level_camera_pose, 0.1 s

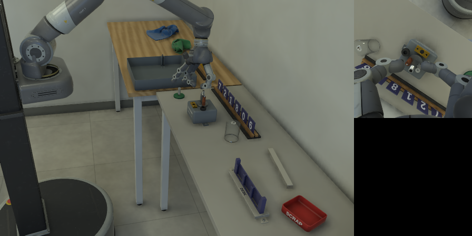R 118 670 1391, -1 96 -27, -67 20 71, 30, tips 0 -28 158, 30 125 156, 0 25 160, -30 121 160. Base. Camera 829, 2 51 86, 100 -4 0
R530668598499596473433520571030t500500500i500500500m500500500r500500500 B500500500

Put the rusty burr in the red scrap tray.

R532667597505588453412526540029t500498500i500500501m500499500r500504497
